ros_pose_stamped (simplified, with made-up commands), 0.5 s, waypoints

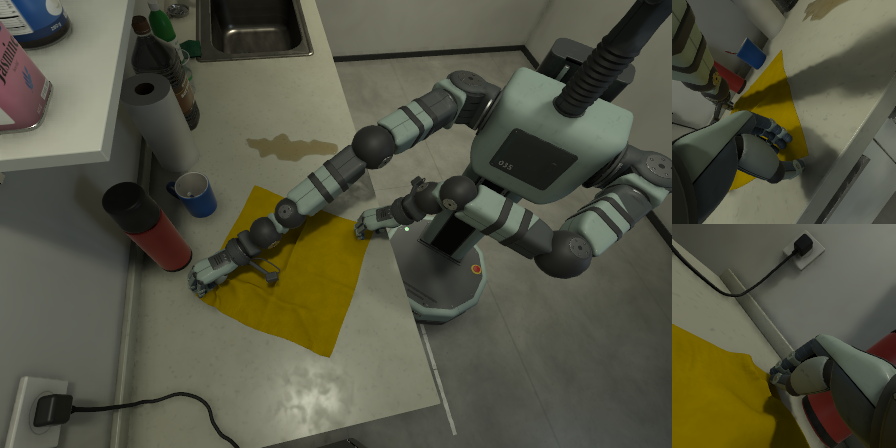R 770 -471 16, 51 -22 -83, 76 -34 56, 0, tips 12 34 104, 18 42 105, 3 41 105, -11 42 102. L 408 -239 14, 2 -2 -100, -55 83 -3, 28, tips 13 -19 105, 18 -59 105, 3 -60 105, -10 -60 102. Camera 822 -136 755, -44 -22 -87, -55 83 7
right_pose: {position: {x: 0.7703, y: -0.4713, z: 0.0161}, orientation: {x: 0.803, y: 0.521, z: 0.163, w: 0.241}}
right_gripper: {position: 0.0000}
right_thumb: {thumb_x: 0.0123, thumb_y: 0.0342, thumb_z: 0.1043}
right_index: {index_x: 0.0177, index_y: 0.0416, index_z: 0.1054}
right_middle: {middle_x: 0.0032, middle_y: 0.0406, middle_z: 0.1050}
right_ring: {ring_x: -0.0105, ring_y: 0.0418, ring_z: 0.1025}
left_pose: {position: {x: 0.4084, y: -0.2395, z: 0.0145}, orientation: {x: -0.289, y: 0.957, z: -0.014, w: 0.007}}
left_gripper: {position: 0.0277}
left_thumb: {thumb_x: 0.0126, thumb_y: -0.0194, thumb_z: 0.1045}
left_index: {index_x: 0.0177, index_y: -0.0594, index_z: 0.1052}
left_middle: {middle_x: 0.0034, middle_y: -0.0598, middle_z: 0.1054}
left_ring: {ring_x: -0.0103, ring_y: -0.0601, ring_z: 0.1019}

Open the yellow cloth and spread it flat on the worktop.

right_pose: {position: {x: 0.7763, y: -0.4736, z: 0.0123}, orientation: {x: 0.803, y: 0.521, z: 0.162, w: 0.240}}
right_thumb: {thumb_x: 0.0143, thumb_y: 0.0482, thumb_z: 0.0993}
right_index: {index_x: 0.0167, index_y: 0.0316, index_z: 0.1014}
right_middle: {middle_x: 0.0038, middle_y: 0.0354, middle_z: 0.1028}
right_ring: {ring_x: -0.0104, ring_y: 0.0386, ring_z: 0.1023}
left_pose: {position: {x: 0.4041, y: -0.2368, z: 0.0111}, orientation: {x: -0.289, y: 0.957, z: -0.014, w: 0.007}}
left_thumb: {thumb_x: 0.0128, thumb_y: -0.0192, thumb_z: 0.1045}
left_index: {index_x: 0.0177, index_y: -0.0596, index_z: 0.1056}
left_middle: {middle_x: 0.0034, middle_y: -0.0597, middle_z: 0.1054}
left_ring: {ring_x: -0.0103, ring_y: -0.0600, ring_z: 0.1019}
